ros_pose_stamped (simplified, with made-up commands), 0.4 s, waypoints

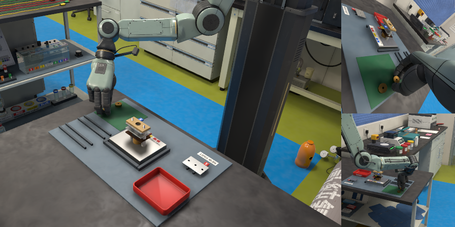R 545 -205 27, 0 0 -100, 79 61 0, 22, tips 18 35 149, 31 76 150, 8 76 150, -13 52 68. Base. Camera 1066 585 641, -61 -57 -56, -71 70 8
pose: {position: {x: 0.5454, y: -0.2048, z: 0.0272}, orientation: {x: -0.439, y: -0.899, z: 0.000, w: 0.002}}
gripper: {position: 0.0216}
thumb: {thumb_x: 0.0184, thumb_y: 0.0350, thumb_z: 0.1487}
index: {index_x: 0.0313, index_y: 0.0758, index_z: 0.1496}
middle: {middle_x: 0.0083, middle_y: 0.0756, middle_z: 0.1499}
ring: {ring_x: -0.0133, ring_y: 0.0519, ring_z: 0.0677}
base: {forward: 0.0000, left: 0.0000, turn_left: 0.000}

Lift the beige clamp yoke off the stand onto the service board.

pose: {position: {x: 0.5464, y: -0.2015, z: 0.0542}, orientation: {x: -0.433, y: -0.901, z: 0.000, w: 0.002}}
gripper: {position: 0.0536}
thumb: {thumb_x: 0.0194, thumb_y: 0.0185, thumb_z: 0.1487}
index: {index_x: 0.0308, index_y: 0.0939, index_z: 0.1496}
middle: {middle_x: 0.0083, middle_y: 0.0938, middle_z: 0.1499}
ring: {ring_x: -0.0133, ring_y: 0.0494, ring_z: 0.0780}
